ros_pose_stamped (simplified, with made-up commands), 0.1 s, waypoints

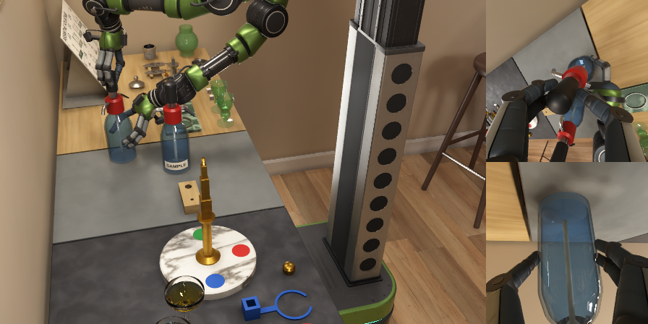R 668 -103 77, 74 32 -59, -40 92 0, 76, tips 0 -46 145, 12 47 146, -12 46 146. L 670 -103 264, 16 25 -95, -49 -82 -30, 25, tips 0 21 144, 12 -22 146, -12 -22 146. Base. Camera 653 1363 951, -20 -80 -57, -97 24 0
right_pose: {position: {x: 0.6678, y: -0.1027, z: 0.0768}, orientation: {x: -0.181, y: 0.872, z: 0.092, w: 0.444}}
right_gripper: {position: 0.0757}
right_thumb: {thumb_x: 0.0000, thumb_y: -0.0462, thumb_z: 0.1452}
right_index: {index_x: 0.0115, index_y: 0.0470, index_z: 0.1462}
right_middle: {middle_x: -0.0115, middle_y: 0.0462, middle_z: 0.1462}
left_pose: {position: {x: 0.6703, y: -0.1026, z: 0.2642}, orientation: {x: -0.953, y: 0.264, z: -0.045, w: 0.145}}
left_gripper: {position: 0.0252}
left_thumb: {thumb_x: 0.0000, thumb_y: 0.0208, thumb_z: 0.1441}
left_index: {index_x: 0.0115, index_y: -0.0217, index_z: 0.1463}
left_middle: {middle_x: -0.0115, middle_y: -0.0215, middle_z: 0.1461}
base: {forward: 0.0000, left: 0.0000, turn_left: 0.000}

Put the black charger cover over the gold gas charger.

right_pose: {position: {x: 0.6683, y: -0.1022, z: 0.0783}, orientation: {x: -0.178, y: 0.872, z: 0.092, w: 0.446}}
right_gripper: {position: 0.0609}
right_thumb: {thumb_x: 0.0000, thumb_y: -0.0166, thumb_z: 0.1409}
right_index: {index_x: 0.0115, index_y: 0.0217, index_z: 0.1437}
right_middle: {middle_x: -0.0115, middle_y: 0.0210, middle_z: 0.1437}
left_pose: {position: {x: 0.6669, y: -0.0997, z: 0.2622}, orientation: {x: -0.809, y: 0.567, z: -0.090, w: 0.126}}
left_gripper: {position: 0.0109}
left_thumb: {thumb_x: 0.0000, thumb_y: 0.0048, thumb_z: 0.1391}
left_index: {index_x: 0.0115, index_y: -0.0074, index_z: 0.1419}
left_middle: {middle_x: -0.0115, middle_y: -0.0073, middle_z: 0.1417}
base: {forward: -0.0003, left: 0.0002, turn_left: 0.000}
